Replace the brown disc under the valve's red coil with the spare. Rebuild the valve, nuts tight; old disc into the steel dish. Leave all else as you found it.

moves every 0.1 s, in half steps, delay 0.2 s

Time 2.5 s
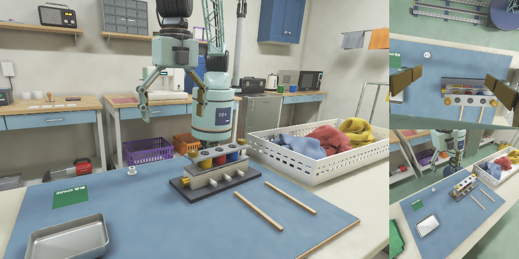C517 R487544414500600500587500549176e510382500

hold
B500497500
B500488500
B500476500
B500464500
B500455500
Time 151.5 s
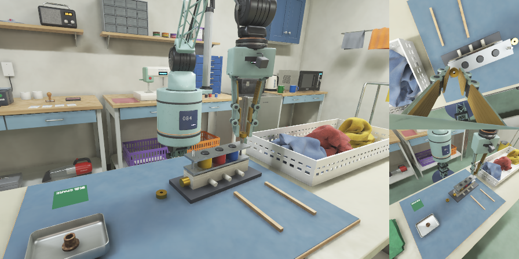C517 R542549410500600501400500493027e518373480

R500504500
R500508500
R500510500
R500510500
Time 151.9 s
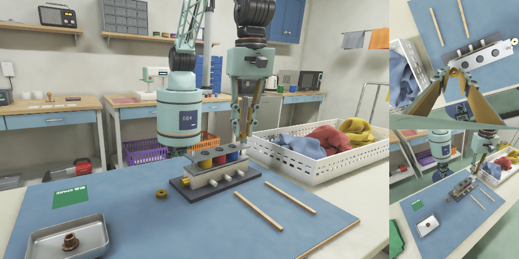C517 R542550410501600500400501493027e518373480

R500510500
R500512500
R500512500
R500510500
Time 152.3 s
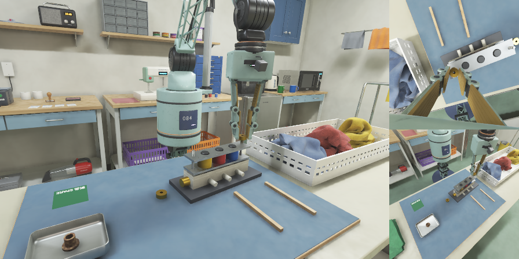C517 R542552410501600500400501493027e518374478

R500508500
R500504500
R500500500
hold
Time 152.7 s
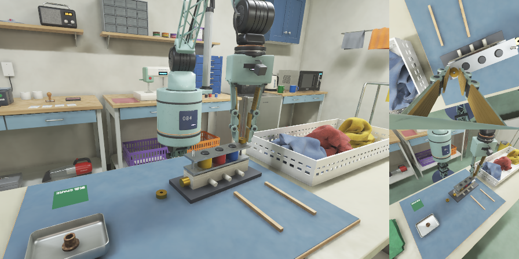C517 R542554410501600500400501493027e519375477

hold
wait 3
R500500500500532500500
R500500500500568500500
R500500500500580500500
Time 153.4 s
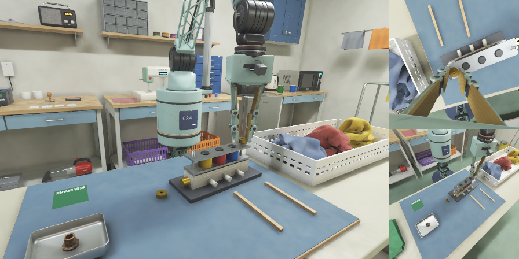C517 R542554410501600500400501496027e519375477

R500500500501580502500
R500500500501580502500
R500500500500578500500
R500500500500578500500
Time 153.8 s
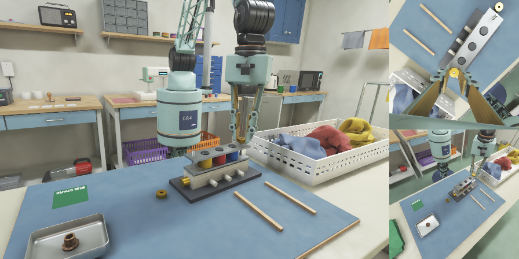C517 R542554410500600500416500554027e519375477

R500500500500580500500
R500500500500580500500
R500500500500578500500
R500500500500578500500
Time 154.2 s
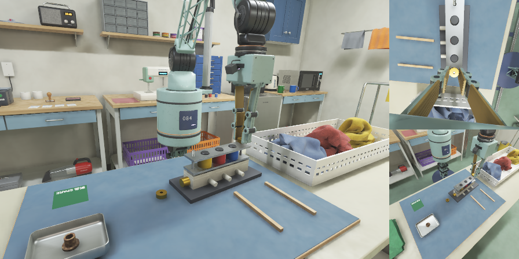C517 R542554410500600500469500595027e519375477

R498500501500578500500
R498500501500580500500
R498500501500580500500
R498500501500578500500
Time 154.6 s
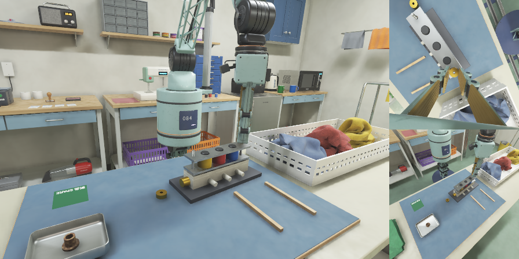C517 R542554410500600500521500598027e519375477

R498500501502578499500
R500500503502580499500
R500500503500580500500
R500502503501578502500
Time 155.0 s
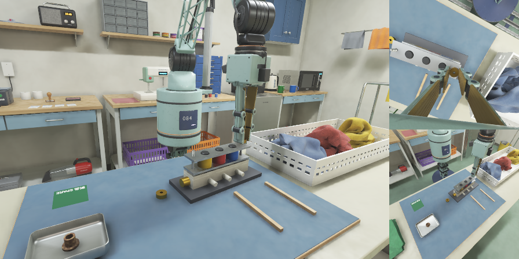C517 R542554410501600500574500568027e519375477

R500502503501578502500
R500502503500580500500
R500502503500580500500
R500502503502580499500
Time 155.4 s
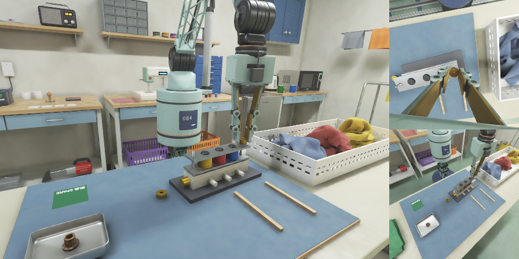C517 R542554410500600500599500513027e519375477

R501502502502578499500
R501502502502578499500
R501502502502580499500
R501502502500580500500
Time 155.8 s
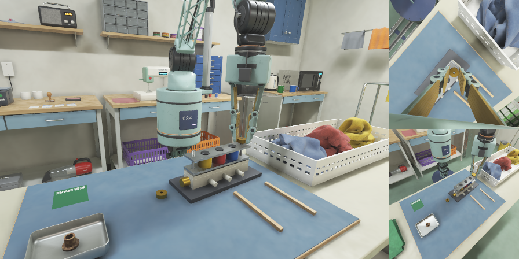C517 R542554410500600500589500454027e519375477

R501502502500578500500
R501502502502578499500
R501502502500580497500
R501502502500580500500
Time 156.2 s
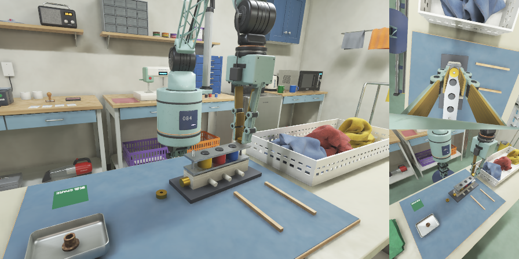C517 R542554410500600500546500411027e519375477

R501502502500580500500
R501502502502578499500
R501502502500578497500
R501502502500580500500
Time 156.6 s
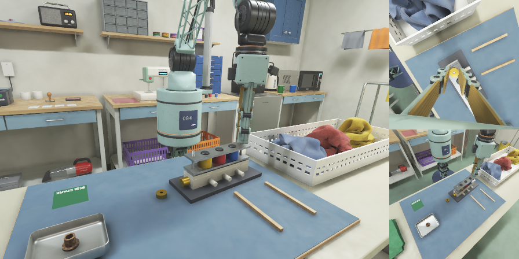C517 R542554410499600500486500401027e519375477

R501502502500578500500
R501502502502578499500
R501502502502570499500
R501502502500540500500
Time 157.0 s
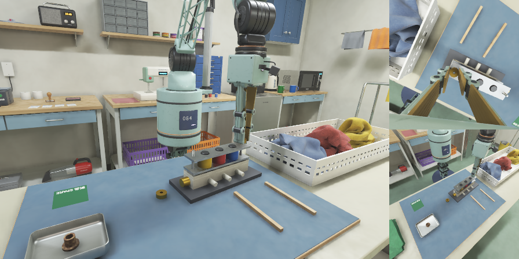C517 R542554410500600500427500432027e519375477

R500502500500510500500
hold
hold
R500500500
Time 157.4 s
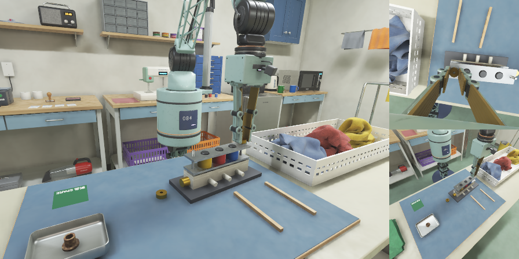C517 R542554410500600500416500446027e519376477

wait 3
R500502500500498500509
R500502500500490500500
R500502500500462500500
R500502500500434500500
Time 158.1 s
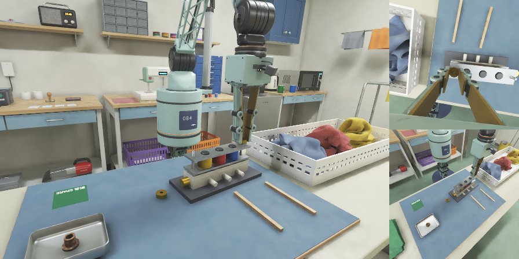C517 R542554410500600500416500446027e519376477

R500500500500422500500
R500500500500420500500
R500500500500420500500
R500500500500420500500
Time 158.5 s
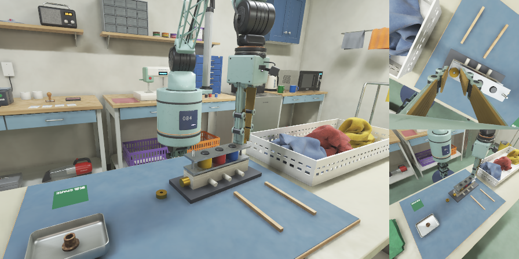C517 R542555410500600500446500416036e519376477

R500498500500420500500
R500500500500420500500
R500500500500420500500
R500500500500420500500
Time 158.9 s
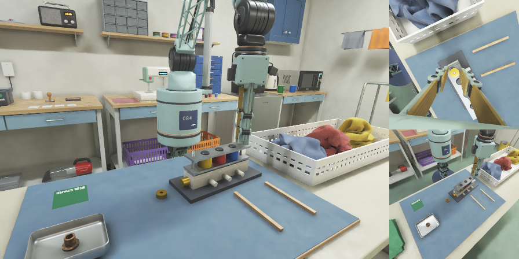C517 R542555410500600500513500401036e519376477

R500500500500422500500
R500500500500422500500
R500500500500420500500
R500500500500420500500
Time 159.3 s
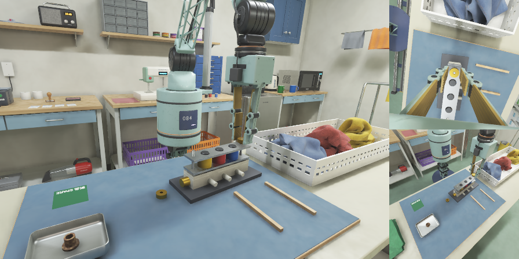C517 R542555410500600500568500427036e519376477

R500500500500420500500
R500500500500420500500
R500498500500420500500
R500500500500422500500
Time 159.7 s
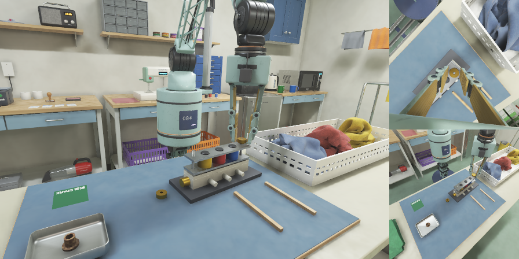C517 R542555410500600500598500480036e519376477

R500500500500422500500
R500500500500420500500
R500500500500420500500
R500500500500420500500
